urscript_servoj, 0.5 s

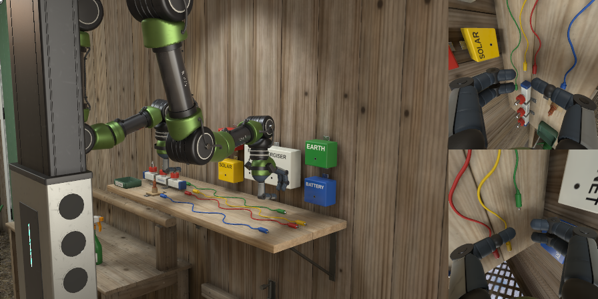R joints -14 10 88 -4 -106 15, 582 -136 77, 55 -10 -83, 83 4 55, 22, tips 0 -20 130, 12 19 130, -12 19 130. L joints 2 -11 117 -5 -106 -6, 480 246 124, 65 4 -76, -76 9 -64, 22, tips 0 20 130, 12 -19 131, -12 -19 131. Torso joints 831. Base. Camera -603 -1251 499, 64 75 -17, 76 -65 -1
servoj([-0.2463, 0.1804, 1.5316, -0.0764, -1.8425, 0.2583]) # right
rq_move(211) # right
set_thumb([0.000, -0.020, 0.130]) # right
set_index([0.012, 0.019, 0.130]) # right
set_middle([-0.012, 0.019, 0.130]) # right
servoj([0.0296, -0.1841, 2.0484, -0.0948, -1.8526, -0.0971]) # left
rq_move(210) # left
set_thumb([0.000, 0.020, 0.130]) # left
set_index([0.012, -0.019, 0.131]) # left
set_middle([-0.012, -0.019, 0.131]) # left
set_torso([0.831])
set_base([0.000, 0.000, 0.0000])

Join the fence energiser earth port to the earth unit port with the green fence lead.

servoj([-0.2860, 0.3957, 1.0953, -0.0330, -1.7286, 0.3473]) # right
set_index([0.012, 0.019, 0.131]) # right
set_middle([-0.012, 0.019, 0.131]) # right
servoj([0.0302, -0.1874, 2.0522, -0.0942, -1.8520, -0.0979]) # left
set_thumb([0.000, 0.021, 0.130]) # left
